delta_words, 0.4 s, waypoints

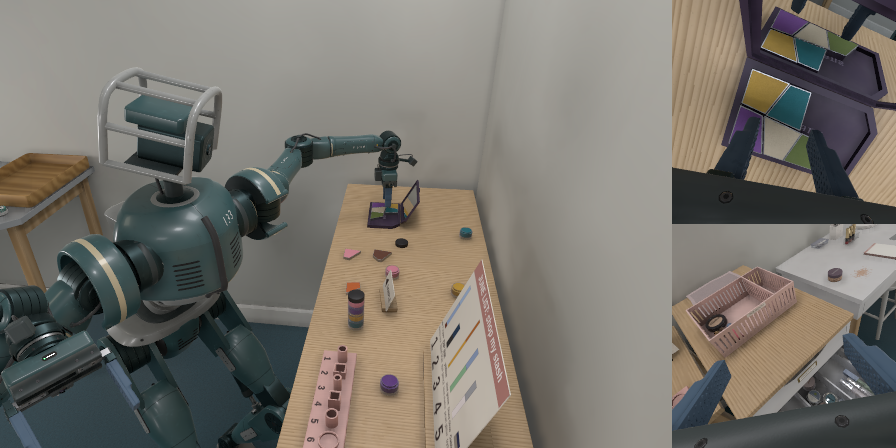R -329 559 439, 64 46 -61, -69 0 -72, 110. L 171 778 1527, 0 100 1, 3 1 -100, 47. Base. Camera 831, 0 50 87, 100 1 0

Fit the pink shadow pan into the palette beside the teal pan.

R right 1 up 1 tipaway 0 L left 20 up 20 near 30 ccw 10 open 9 B500500500
